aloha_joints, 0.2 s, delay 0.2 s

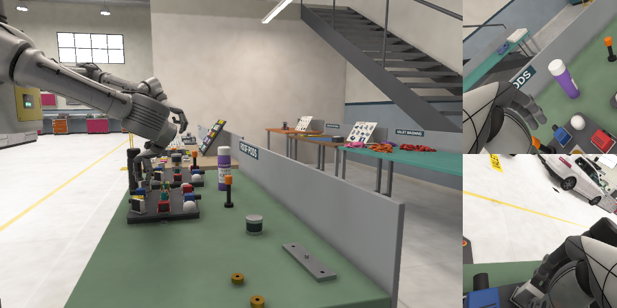R joints 66 13 -77 93 93 -59 -48, 433 183 71, -1 1 -100, -66 75 2, 12, tips 16 33 134, 26 62 135, 6 61 135, -11 46 60. L joints 50 92 -62 124 66 -42 37, 586 391 258, 0 0 -100, -94 35 0, 45, tips 14 -20 134, 26 -81 136, 7 -82 136, -11 -43 71. Torso joints 764. Base. Camera 422 -1015 349, 30 94 -15, 95 -30 -1
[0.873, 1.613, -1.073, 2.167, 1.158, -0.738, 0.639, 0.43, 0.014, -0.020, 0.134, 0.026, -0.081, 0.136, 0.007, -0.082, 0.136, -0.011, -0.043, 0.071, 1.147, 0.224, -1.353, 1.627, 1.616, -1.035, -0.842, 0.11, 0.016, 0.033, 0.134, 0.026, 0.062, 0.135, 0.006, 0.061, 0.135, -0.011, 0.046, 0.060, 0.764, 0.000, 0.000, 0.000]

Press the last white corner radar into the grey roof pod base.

[0.873, 1.613, -1.073, 2.167, 1.158, -0.737, 0.639, 0.43, 0.013, -0.020, 0.135, 0.026, -0.082, 0.136, 0.008, -0.082, 0.135, -0.011, -0.044, 0.070, 1.140, 0.221, -1.358, 1.621, 1.609, -1.031, -0.846, 0.00, 0.013, 0.058, 0.125, 0.023, 0.050, 0.130, 0.006, 0.048, 0.129, -0.011, 0.046, 0.060, 0.764, 0.000, 0.000, 0.000]
